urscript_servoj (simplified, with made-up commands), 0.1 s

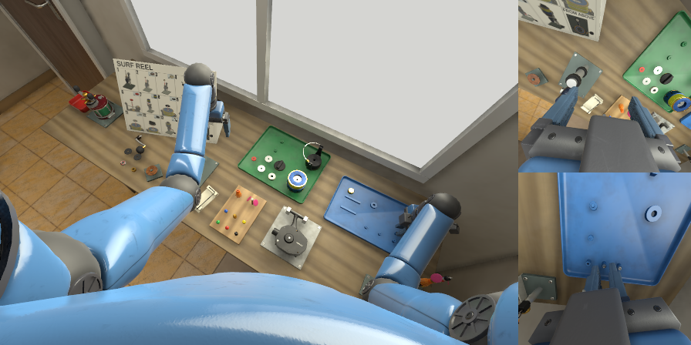R joints 37 7 85 0 -92 -123, 398 -453 46, 0 0 -100, 100 -7 0, 18. L joints 2 32 78 0 -110 -2, 616 235 217, 0 0 -100, 0 -100 0, 94. Torso joints 788. Base. Camera 96 8 896, 48 6 -87, 12 -99 0
right: servoj([0.6432, 0.1145, 1.4897, 0.0021, -1.6057, -2.1409])
right: rq_move(205)
left: servoj([0.0360, 0.5645, 1.3613, -0.0003, -1.9261, -0.0367])
left: rq_move(0)
set_torso([0.788])
set_base([0.000, 0.000, 0.0000])

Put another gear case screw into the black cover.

right: servoj([0.6448, 0.1133, 1.4839, 0.0022, -1.5985, -2.1416])
set_base([0.000, 0.000, 0.0003])
